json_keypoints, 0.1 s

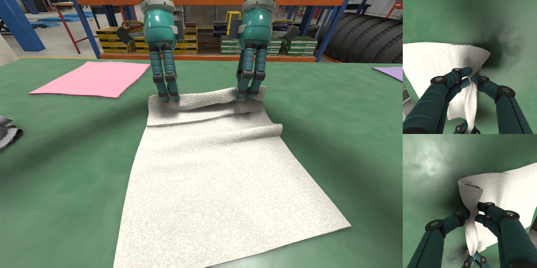R 510 -94 869, -32 7 -94, -95 -2 32, 0, tips 0 -4 141, 12 13 144, -12 11 143. L 502 67 869, -32 -8 -94, 95 -1 -32, 0, tips 0 10 145, 12 -5 147, -12 -5 147. Base. Head 0 43. Camera 191 0 1038, 73 0 -68, 0 -100 0
{"right": {"points": [549.0, -102.6, 981.8, 519.8, -93.7, 865.3, 500.8, -94.0, 871.8], "thumb": [0.0, -4.2, 141.1], "index": [11.5, 13.3, 143.8], "middle": [-11.5, 11.4, 143.1]}, "left": {"points": [540.8, 76.0, 981.7, 511.5, 66.5, 865.3, 492.5, 66.7, 871.8], "thumb": [0.0, 10.2, 145.3], "index": [11.5, -4.5, 147.0], "middle": [-11.5, -5.1, 147.1]}, "base": [0.0, 0.0, 0.000], "head": [0.000, 0.749]}

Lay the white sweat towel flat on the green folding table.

{"right": {"points": [561.6, -102.3, 969.9, 528.1, -93.4, 854.6, 509.0, -93.7, 861.9], "thumb": [0.0, 9.3, 132.9], "index": [11.5, -1.1, 137.0], "middle": [-11.5, -3.5, 135.8]}, "left": {"points": [553.0, 76.0, 970.4, 519.2, 66.5, 855.2, 500.5, 66.7, 862.4], "thumb": [0.0, -13.6, 132.3], "index": [11.5, 14.7, 137.0], "middle": [-11.5, 13.6, 136.9]}, "base": [-0.1, 0.1, 0.000]}
